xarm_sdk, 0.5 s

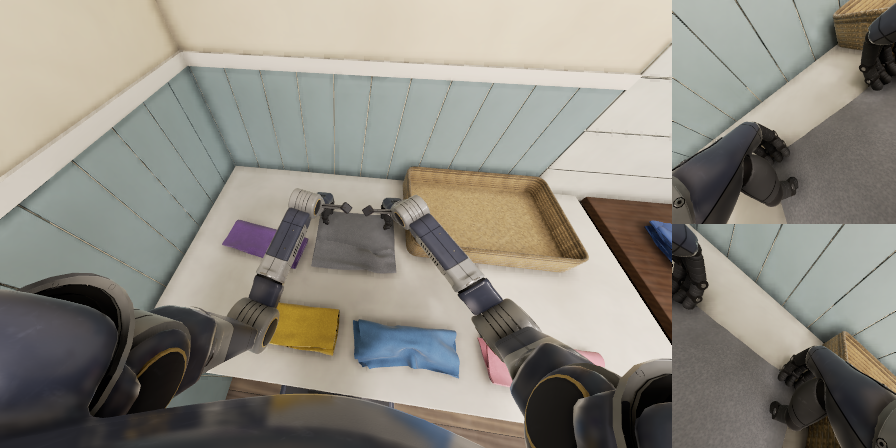R 586 -97 19, 2 2 -100, 99 10 2, 31, tips 15 24 124, 21 70 125, 4 70 125, -13 71 122, -27 72 109. L 579 104 20, 2 -8 -100, -100 4 -2, 31, tips 15 -24 124, 21 -70 125, 4 -70 125, -12 -71 121, -28 -73 109. Base. Head 8 55. Camera 105 10 662, 57 8 -82, 14 -99 0
right.set_servo_cartesian([585.6, -97.4, 19.0, 178.7, -0.9, 95.6])
right.set_gripper_position(275)
right.move_thumb(14.8, 23.5, 124.2)
right.move_index(20.9, 69.6, 125.3)
right.move_middle(4.0, 69.6, 125.1)
right.move_ring(-12.6, 70.7, 121.6)
right.move_little(-27.4, 72.4, 109.3)
left.set_servo_cartesian([578.7, 103.6, 19.8, -178.8, -4.4, -92.6])
left.set_gripper_position(273)
left.move_thumb(14.8, -24.1, 124.1)
left.move_index(20.9, -70.1, 125.1)
left.move_middle(4.3, -69.7, 125.3)
left.move_ring(-12.3, -70.8, 121.3)
left.move_little(-27.8, -72.5, 109.1)
base.move(0.0, 0.0, 0.0)
head.move(7.9, 54.9)

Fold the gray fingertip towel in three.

right.set_servo_cartesian([585.4, -97.9, 15.6, 178.8, -1.0, 95.1])
right.set_gripper_position(274)
right.move_thumb(14.8, 24.1, 124.3)
right.move_index(20.9, 69.2, 125.3)
right.move_middle(4.0, 70.1, 125.2)
right.move_ring(-12.7, 70.6, 121.6)
right.move_little(-27.3, 72.2, 109.3)
left.set_servo_cartesian([578.3, 103.1, 13.4, -178.9, -3.8, -93.1])
left.set_gripper_position(275)
left.move_thumb(14.9, -23.6, 123.9)
left.move_index(20.9, -70.1, 125.2)
left.move_middle(4.3, -70.0, 125.6)
left.move_little(-27.8, -72.3, 109.1)
head.move(8.0, 54.8)
